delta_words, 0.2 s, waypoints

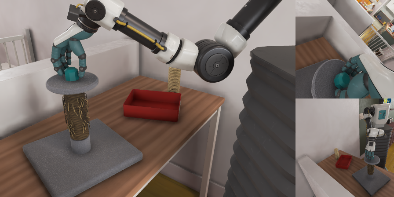R -212 238 655, 0 100 -1, -95 1 30, 47, tips 15 15 124, 21 78 125, 4 77 125, -12 78 122, -28 80 109. Base. Camera 536, 1 44 90, 100 -1 0

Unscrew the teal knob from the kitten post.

R left 1 tipaway 1 cw 27t500500500i500500500m500500500r500500500l500500500 B500500500
